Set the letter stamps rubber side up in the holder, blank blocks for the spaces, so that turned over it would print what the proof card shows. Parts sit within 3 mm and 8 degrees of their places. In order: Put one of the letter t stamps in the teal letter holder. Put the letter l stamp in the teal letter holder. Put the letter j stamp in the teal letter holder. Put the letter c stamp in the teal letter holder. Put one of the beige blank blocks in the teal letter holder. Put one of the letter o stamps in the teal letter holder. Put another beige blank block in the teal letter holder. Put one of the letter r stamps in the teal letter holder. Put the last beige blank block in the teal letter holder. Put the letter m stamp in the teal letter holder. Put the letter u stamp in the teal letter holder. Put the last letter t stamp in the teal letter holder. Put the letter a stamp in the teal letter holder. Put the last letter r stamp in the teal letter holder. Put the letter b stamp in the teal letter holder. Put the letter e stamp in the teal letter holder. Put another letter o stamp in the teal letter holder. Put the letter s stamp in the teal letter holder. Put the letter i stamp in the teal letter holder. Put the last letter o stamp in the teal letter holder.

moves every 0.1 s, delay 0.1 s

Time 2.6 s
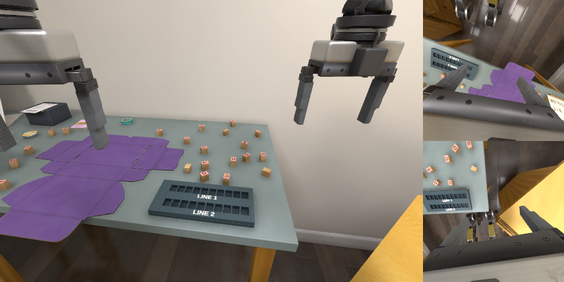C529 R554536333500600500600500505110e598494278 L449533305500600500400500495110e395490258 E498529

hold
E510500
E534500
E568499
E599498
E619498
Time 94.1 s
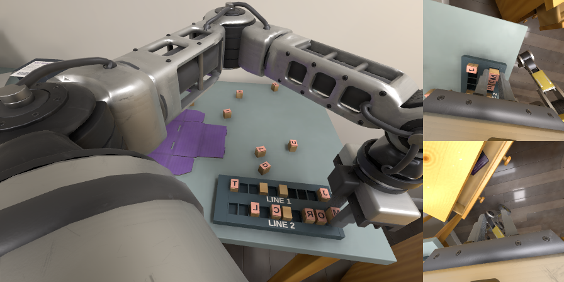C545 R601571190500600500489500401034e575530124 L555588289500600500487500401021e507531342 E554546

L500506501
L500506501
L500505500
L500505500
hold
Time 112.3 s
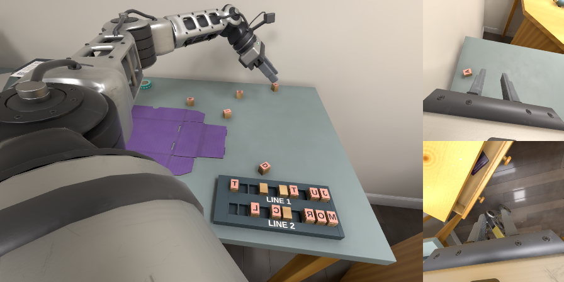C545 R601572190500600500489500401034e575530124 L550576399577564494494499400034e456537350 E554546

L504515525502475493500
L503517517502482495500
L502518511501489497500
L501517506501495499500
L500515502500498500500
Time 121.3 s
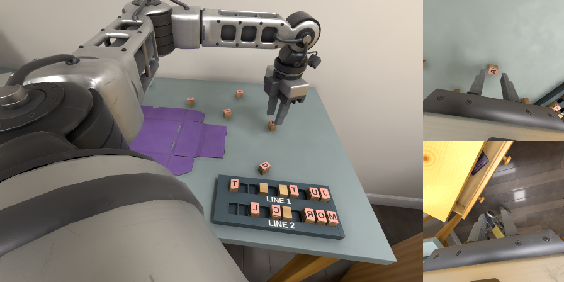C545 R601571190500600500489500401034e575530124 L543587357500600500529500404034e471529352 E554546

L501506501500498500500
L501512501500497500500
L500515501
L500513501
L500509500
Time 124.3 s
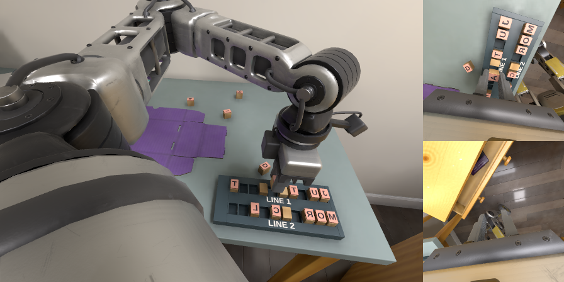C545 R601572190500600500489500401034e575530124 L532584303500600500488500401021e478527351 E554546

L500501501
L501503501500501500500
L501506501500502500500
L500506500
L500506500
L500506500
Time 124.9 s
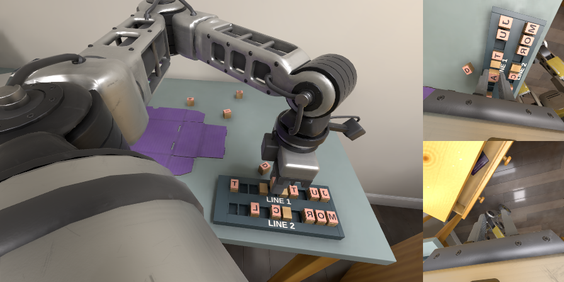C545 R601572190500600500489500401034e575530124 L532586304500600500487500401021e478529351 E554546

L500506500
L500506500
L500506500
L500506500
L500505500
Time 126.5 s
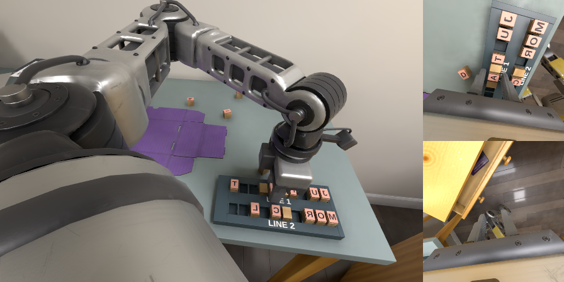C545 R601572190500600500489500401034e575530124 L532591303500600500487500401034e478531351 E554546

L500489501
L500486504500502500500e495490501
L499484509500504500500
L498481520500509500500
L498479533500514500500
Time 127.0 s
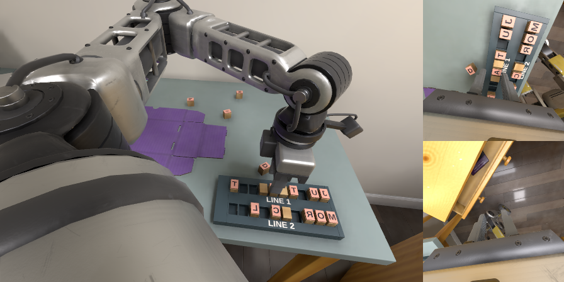C545 R601572190500600500489500401034e575530124 L531584308500600500480500402034e474527351 E554546

L497480547500520500500
L496485556500525500500
L495492561500528500500
L495497562500529500500
L495499563500529500500
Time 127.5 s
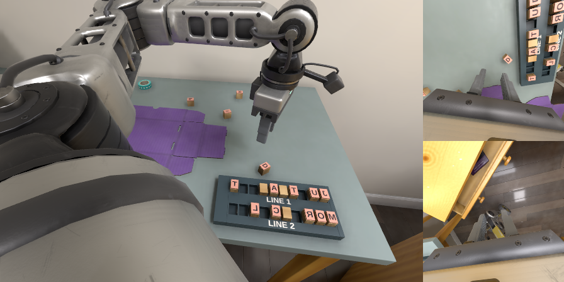C545 R601572190500600500489500401034e575530124 L529577337501600499440500420034e458527351 E554546

L495500563501528500500
L495501563501528500500
L495501563501529500500e502498500
L496503563501529500500
L497506563501529500500
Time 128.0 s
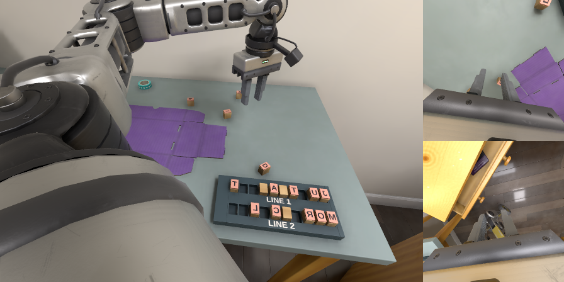C545 R601572190500600500489500401034e575530124 L526577370500600499408500460034e457527350 E554546

L496513561501528500500
L496518555501526500500
L498521544501521500500
L499519532501515500500
L500513518501509500500
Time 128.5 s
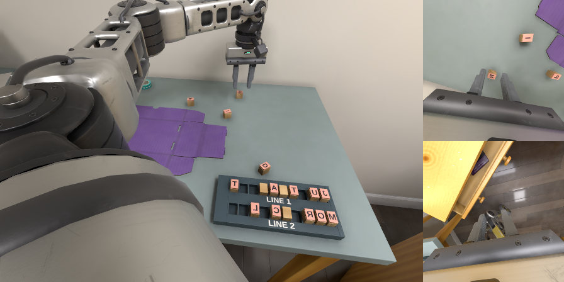C545 R601572190500600500489500401034e575530124 L523585395500600499400500497034e465530351 E554546

L501507508
hold
hold
L501501500
hold
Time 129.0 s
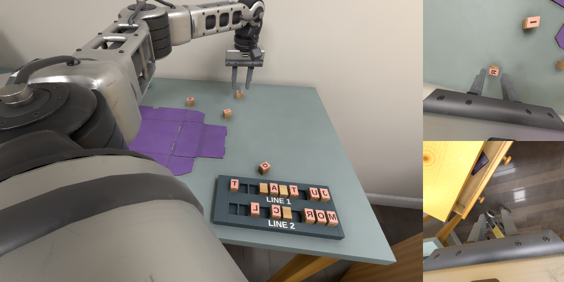C545 R601572190500600500489500401034e575530124 L523587398500600500400500503034e469531352 E554546

L500502500
L500507500500498500500
L499512500500496500500
L500514500
L500512500
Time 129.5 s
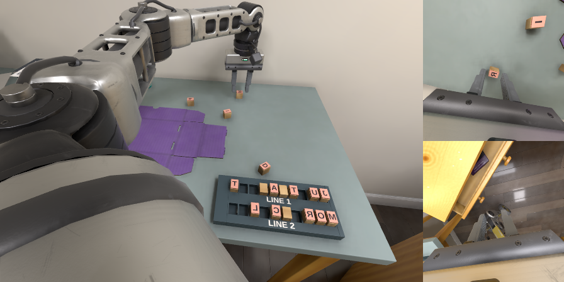C545 R601572190500600500489500401034e575530124 L523591399500600500400500499034e469532352 E554546

L500507500
L500503500500500500466
hold
hold
hold
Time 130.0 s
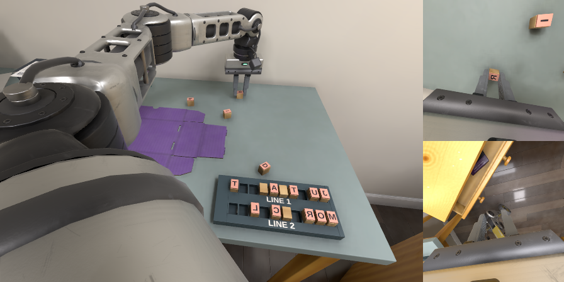C545 R601572190500600500489500401034e575530125 L523594399500600500400500499021e469533352 E554546

L500498500
L500490500
L500481500
L500476500
L501477497
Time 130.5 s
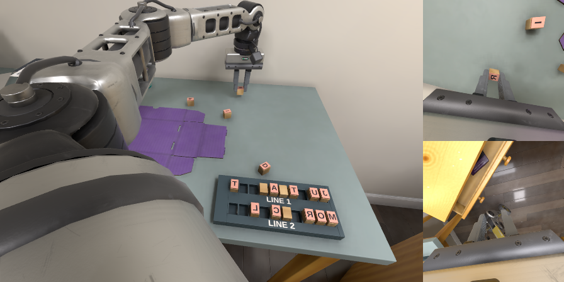C545 R601572190500600500489500401034e575530124 L523587399500600500400500499021e469531352 E554546

L503480490
L505482479
L509480466
L513480453e488490499
L515484444
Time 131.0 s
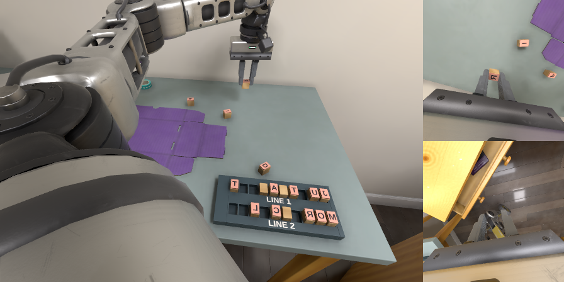C545 R601572190500600500489500401034e575530124 L527577387500600500400500499021e465528351 E554546

L516491439
L517496437
L517499437
L517501437
L518501436
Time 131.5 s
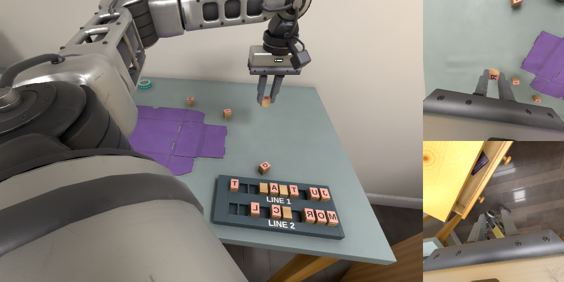C545 R601572190500600500489500401034e575530125 L536574352500600500400500499021e464526351 E554546

L518500436e525495500
L517499437e529494499
L517498439e534493497
L516498443
L513497451
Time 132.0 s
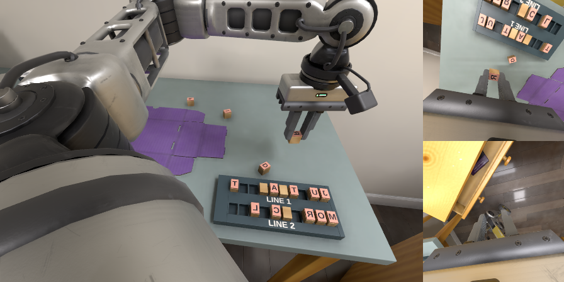C545 R601572190500600500489500401034e575530124 L546573319500600500400500499021e481523350 E554546

L510496462
L506496477
L503498489
hold
L501500499500500500500
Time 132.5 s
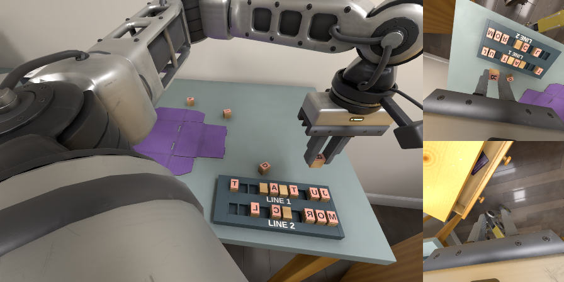C545 R601572190500600500489500401034e575530124 L549572308500600500400500499021e489522348 E554546

hold
L500500500
B500500499
B499500491
B498500477
R500500499 B496500462
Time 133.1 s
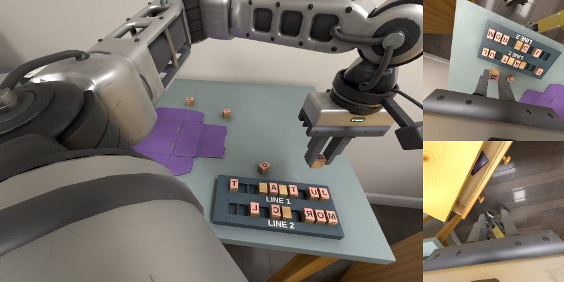C545 R601572190500600500489500401034e574530123 L549572308500600500400500499021e491522348 E554546

B495500450
R500500499 L501500499 B494500439
R500500499 B494501432
B493501427
B493501425
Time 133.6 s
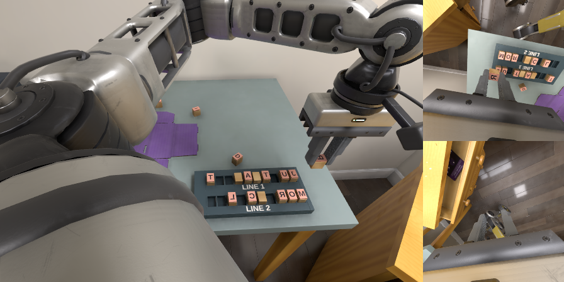C545 R601572190500600500489500401034e572530122 L549572308500600500400500499021e493522348 E554546

B493500426
B494500431
B494500439
B495500449
B496500460
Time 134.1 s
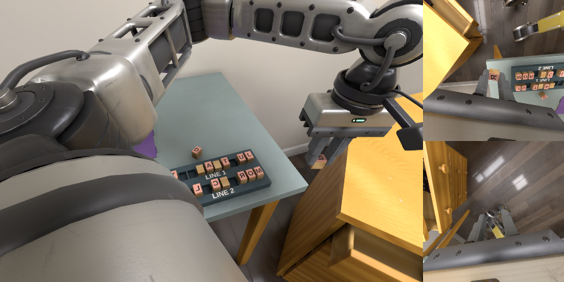C545 R601572190500600500489500401034e573530123 L549572308500600500400500499021e491522348 E554546

R500500501 B498500474
L499500501 B499500489
B497500505
R500500501 B492500520
B485500534
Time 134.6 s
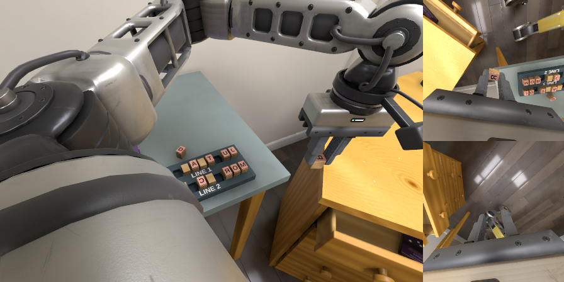C545 R601572190500600500489500401034e575530124 L549572308500600500400500499021e489522348 E554546

L499500501 B479500546
R500500501 B474499557
L499500500 B471498566
L499499500 B469498572
B468498575
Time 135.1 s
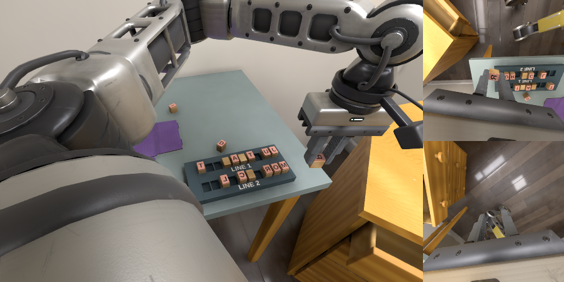C545 R602572191500600500489500401034e576530125 L549572308500600500400500499021e489522348 E554546

B467498574
B469498570
B472498563
B477498554
B482499543
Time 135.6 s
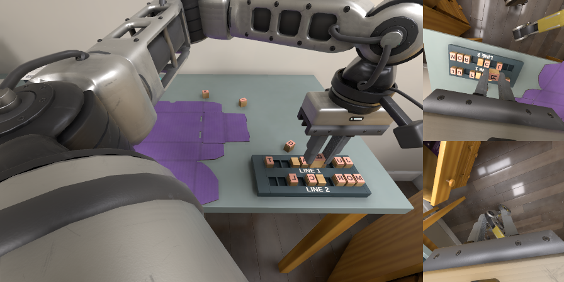C545 R602572190500600500489500401034e576530125 L548572308500600500400500499021e489522349 E554546

B488500529
R500500500 L501501500 B494500514
R500500499 L502501499
hold
hold
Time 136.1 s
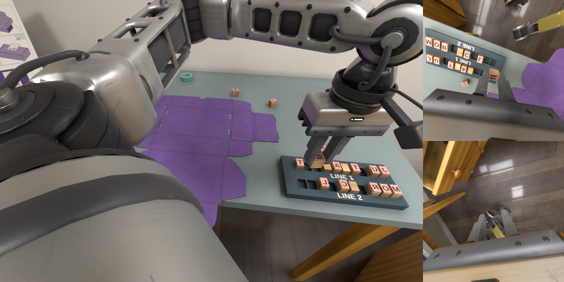C545 R601572190500600500489500401034e575530125 L549572308500600500400500499021e489522348 E554546

hold
hold
hold
L500501500500498500500
L500502500500491500500
L500504500500483500500
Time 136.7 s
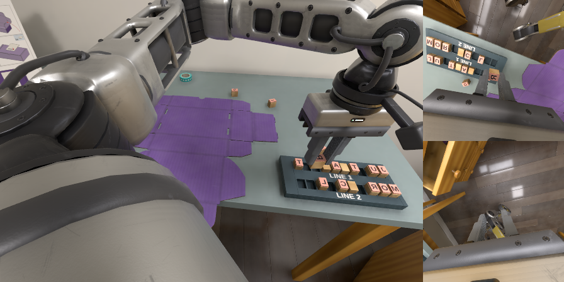C545 R601572190500600500489500401034e575530125 L549572308500600500400500494021e489522348 E554546

L500507500500471500500
L500510500500461500500
L500513501500454500500
L499514501500451500500
L499514500500450500500e498501501
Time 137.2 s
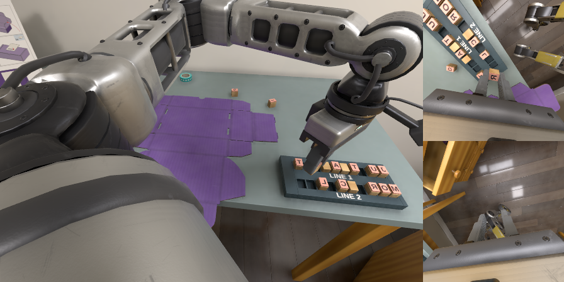C545 R601572190500600500489500401034e575530124 L549578308500600500429500430021e489524349 E554546

L500513500500452500500
L500512500500459500500
L500510500500468500500
L500506500500481500500
L500503500500491500500
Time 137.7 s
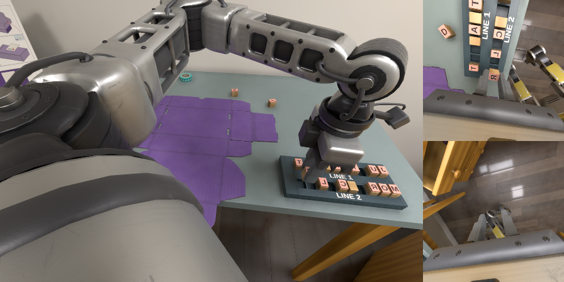C545 R601572190500600500489500401034e575530124 L549583308500600500484500401021e489525349 E554546

hold
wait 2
L499501500
L499503501500501500500
L499505501
L500506500
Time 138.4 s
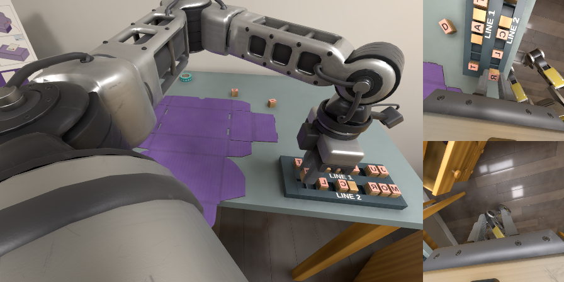C545 R601572190500600500489500401034e575530124 L548584308500600500488500401021e489526349 E554546

L500506500
L500506500
L500506500
L500506500
L500506500
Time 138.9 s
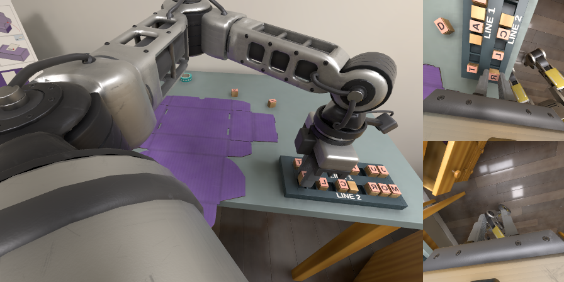C545 R601572190500600500489500401034e575530124 L548588308500600500488500401021e489528349 E554546

L500506500
L500506500
L500505500
L500504500
hold
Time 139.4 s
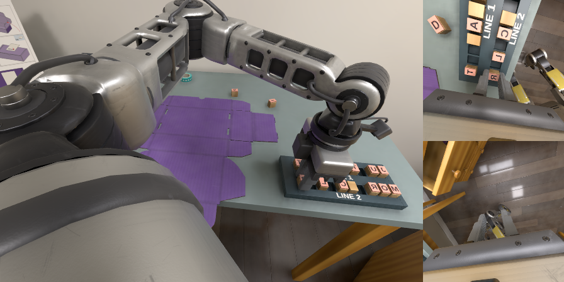C545 R601572190500600500489500401034e575530124 L548591308500600500488500401021e489529349 E554546

hold
hold
L500500500500500500513
hold
hold
hold
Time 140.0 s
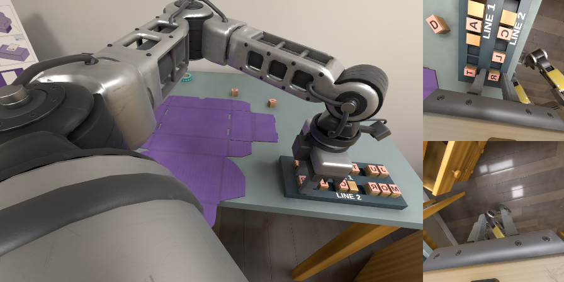C545 R601572190500600500489500401034e575530124 L548591308500600500488500401034e489529349 E554546

L500498500
L500491500
L497485501
L492484503500501500500
L484482507500502500500
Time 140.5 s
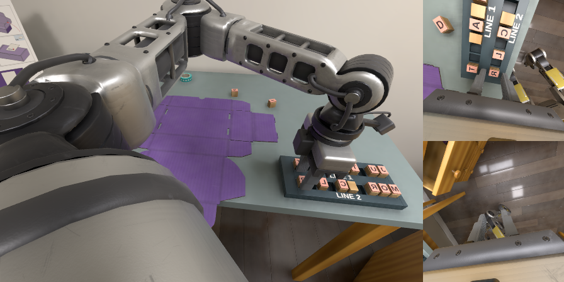C545 R601572190500600500489500401034e575530125 L547586309500600500487500401034e487527349 E554546

L471478513500503500500
L458474519500504500500
L448474524500505501500e436492503
L443478526500505501500e429498497
L440486526500506501500e426504489
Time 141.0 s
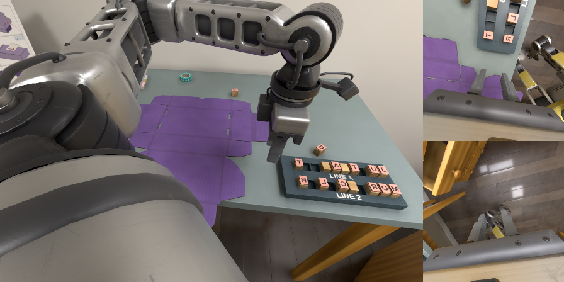C545 R601572190500600500489500401034e575530125 L524574319500600500480500402034e459524351 E554546

L439493527500506501500
L439497527500506500500
L439499527500506500500
L439500527500506501500
L439501527500506501500
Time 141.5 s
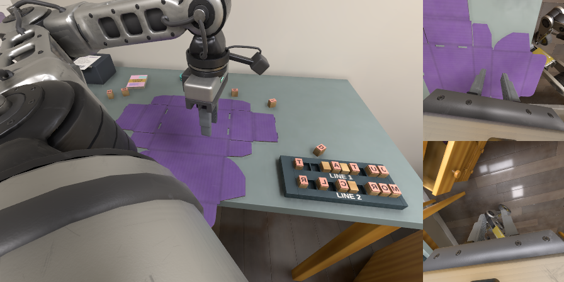C545 R601572190500600500489500401034e575530124 L492572333501600500469500405034e421532334 E554546

L439501528500506501500
L439501528500506501500e460502449
L439500528500506501500e466485450
L439500528501506501500e474478452
L439500528501506501500e483478461
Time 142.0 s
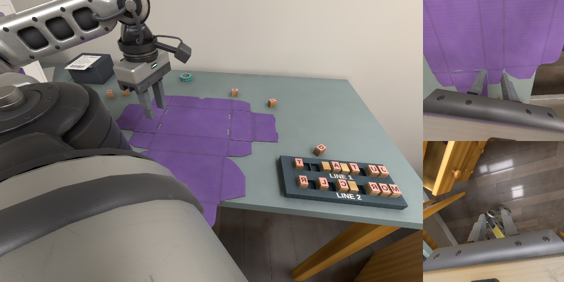C545 R601571190500600500489500401034e575530125 L460572347501600499459500409034e401531307 E554546

L439500528501506501500e489483469
L439500528501506500500e493491477
L440500528501506500500e496498486
L440501527500506501500e498501494
L439505527500506501500e500502500
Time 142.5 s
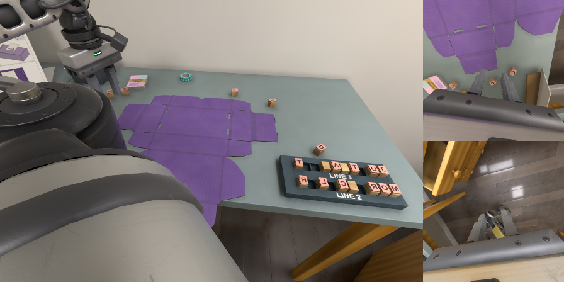C545 R602572190500600500489500401034e575530125 L428572361500600500449500414034e398527296 E554546

L440512528500506500500e501503504
L440519527500506501500e503503510
L442524527500506501500e505506516
L446526525500506501500
L456524522501505501500
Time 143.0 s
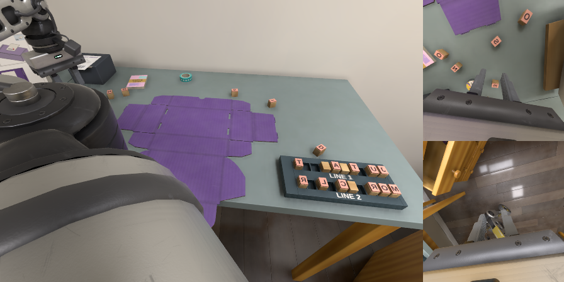C545 R602572190500600500489500401034e575530124 L396582374501600499440500420034e400529303 E554546

L468520516501503501500
L482513510
L492508505500501501500
L498503503
hold
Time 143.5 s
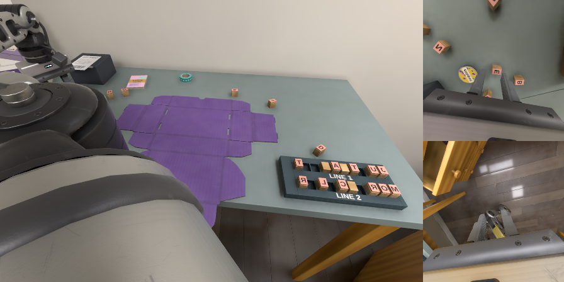C545 R601572190500600500489500401034e575530124 L387588379500600500438500422034e402531308 E554546

hold
L500500500
L499499499
L496495496500498500500
L491492492500495500500
L483492485500491500500
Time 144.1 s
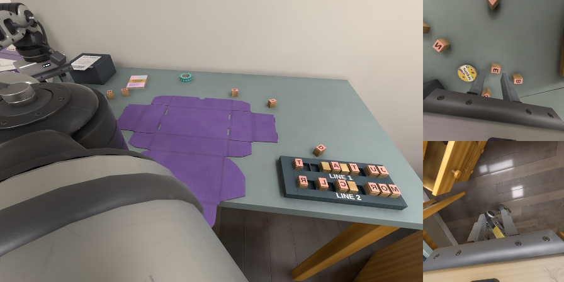C545 R601572190500600500489500401034e575530124 L385586377500600500440500420034e401530307 E554546

L477496480500489500500e493502485
L475502478500488499500
L477507481500489499500
L484508487500492500500
L492507493
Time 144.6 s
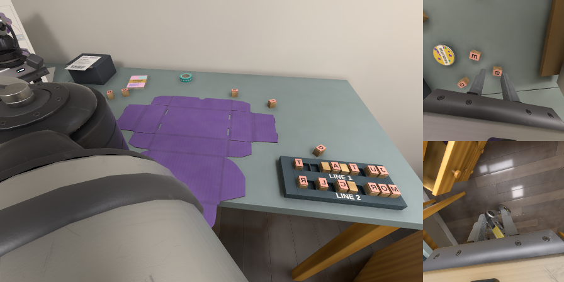C545 R601572190500600500489500401034e575530124 L374587367500600500457500410034e399531300 E554546

hold
hold
L500500500500499500500
hold
hold
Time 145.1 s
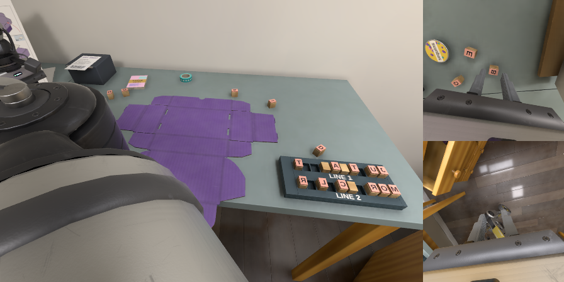C545 R601572190500600500489500401034e575530124 L373588367500600500458500409034e398531299 E554546

L500506500500498500500
L501512500500495500500
L501514500
L501512500
L500507500
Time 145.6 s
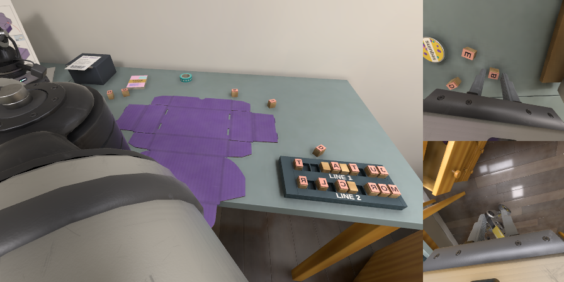C545 R601572190500600500489500401034e575530124 L373593367500600500462500407034e398533299 E554546

L500503500500500500466
L500501500
hold
hold
L500499500
L500491500
